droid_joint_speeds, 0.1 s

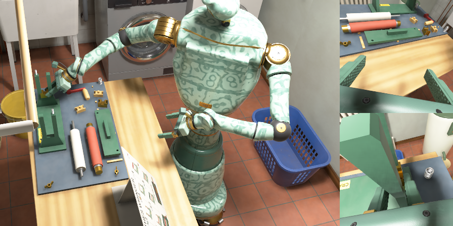R joints -36 45 40 97 34 -57 -115, 269 -736 109, 41 -64 -65, -84 -55 1, 27. L joints 63 21 -91 110 70 -36 8, 330 -137 173, 0 -85 -53, -100 -1 1, 110. Torso joints 438. Base. Camera 1549 125 1532, -69 -14 -71, -29 95 9

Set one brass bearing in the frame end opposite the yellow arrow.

[0.00, 0.07, -0.02, -0.06, 0.13, -0.02, -0.02, 0.55, 0.00, 0.00, 0.00, 0.00, 0.00, 0.00, 0.00, 0.00, 0.000, 0.000, 0.000, 0.00]
